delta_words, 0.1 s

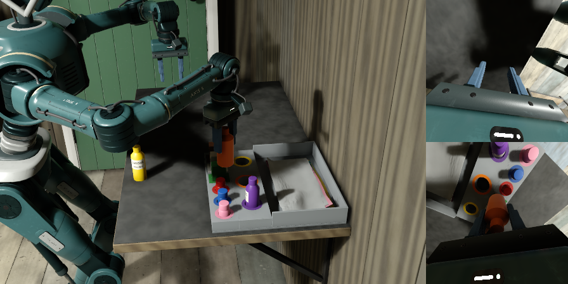R 11 635 1091, -1 100 0, -66 -1 -75, 43. L -151 603 1475, 0 100 0, -99 0 -15, 49. Base. Camera 1608, -2 50 87, 100 3 0

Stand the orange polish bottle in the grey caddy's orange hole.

R right 34 down 2 away 1 tipaway 0 close 5 L right 0
